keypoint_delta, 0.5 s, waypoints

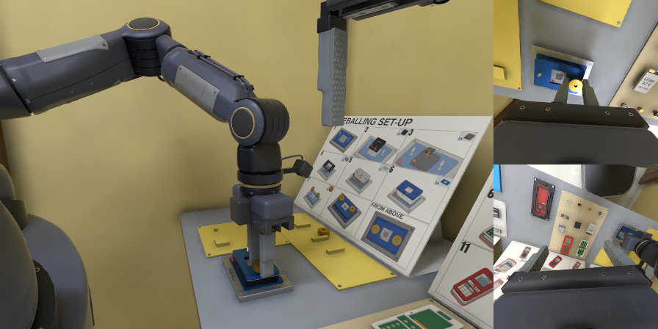R 113 0 191, 0 100 0, -67 0 75, 110. L 18 235 408, 0 100 0, 45 0 -89, 25. Base. Camera 1078, 0 18 98, 100 2 0

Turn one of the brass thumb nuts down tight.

R500500500500500500500500500 L500500499487499522514499479 B500500500
